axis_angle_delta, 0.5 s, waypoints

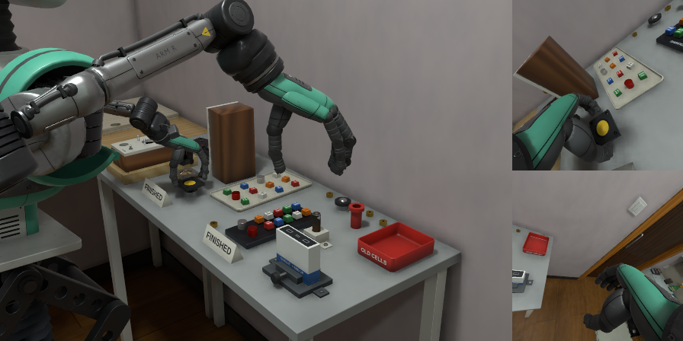R 261 -479 343, 1 -1 -100, 77 -63 1, 60, tips 15 9 124, 21 84 125, 4 84 125, -12 85 122, -27 87 109. L 514 164 49, -1 0 -100, -100 7 1, 70, tips 15 -5 124, 24 -89 126, 6 -90 125, -10 -40 66, -21 -39 59. Base. Camera -293 -982 645, 62 68 -39, 73 -68 -3

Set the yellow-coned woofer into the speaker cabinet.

right position: 0.0 0.0 0.0; gripper: 6.0; thumb: 0.0 -0.1 0.0; index: 0.0 0.0 0.0; middle: 0.0 0.0 0.0; ring: 0.0 0.0 0.0; little: 0.0 0.0 0.0
left position: 0.0 -0.1 -0.9; rotation: -0.43 -0.72 -0.55 0.1; gripper: 5.6; thumb: 0.0 -0.8 0.0; index: 0.0 0.7 0.0; middle: 0.1 0.8 0.0; ring: 0.0 0.0 0.0; little: -0.1 0.0 0.0
